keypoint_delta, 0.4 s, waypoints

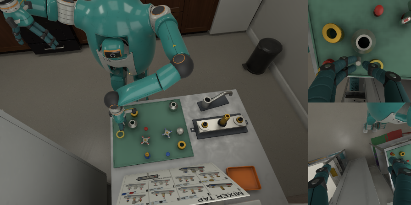R -484 489 572, 0 100 0, 99 0 -13, 126, tips 0 -75 146, 12 74 147, -12 74 147. L -172 832 362, 0 100 0, 14 0 -99, 12, tips 0 15 144, 12 -15 146, -12 -15 146. Base. Camera 877, -1 86 50, 100 1 0

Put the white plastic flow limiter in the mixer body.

R500500500 L500503500501500496499500504t500500501i500501501m500501501 B500500500
